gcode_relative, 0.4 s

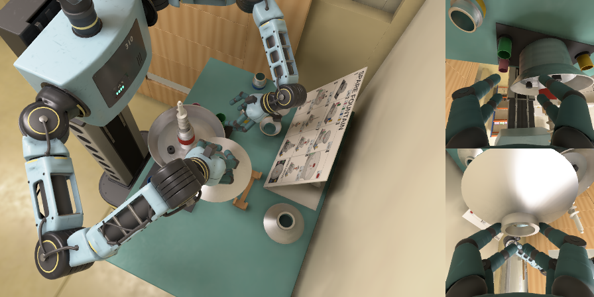R 444 -118 408, 8 64 -77, -99 13 0, 52, tips 19 -33 131, 19 35 131, -19 11 127, -19 -12 127. L 388 120 186, -66 -15 -74, 22 -98 0, 59, tips 19 37 131, 19 -38 131, -19 -38 132, -19 38 131. Base. Camera 570 -399 1143, -16 38 -91, 91 42 1

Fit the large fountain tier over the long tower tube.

T1 G91 G1 X-58.6 Y55.7 Z36.2 A-0.2 B0.4 C15.7 S37.2
T2 G91 G1 X5.0 Y39.7 Z-16.8 A-0.1 B0.1 C-0.9 S58.9
